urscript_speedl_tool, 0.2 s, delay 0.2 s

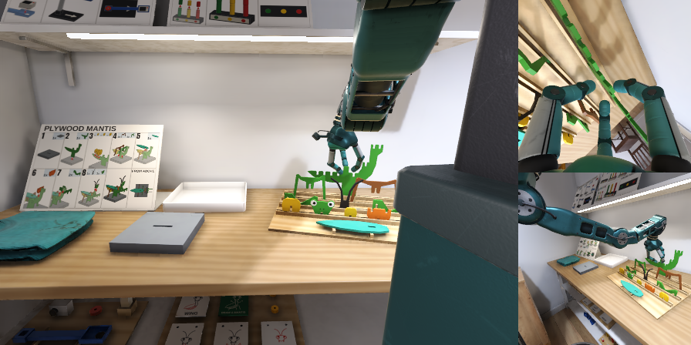R 303 187 850, 31 90 30, 88 -39 28, 32, tips 0 -25 152, 21 12 152, -21 12 152. Base. Camera 1073, 0 24 97, 100 0 0

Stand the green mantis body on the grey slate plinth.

speedl(in_tool([0.000, 0.000, 0.000, 0.00, 0.00, 0.00]), a=5)
rq_move(199)
set_thumb([0.000, 0.000, 0.000])
set_index([0.000, 0.000, 0.000])
set_middle([0.000, 0.000, 0.000])
set_base([0.000, 0.000, 0.00])
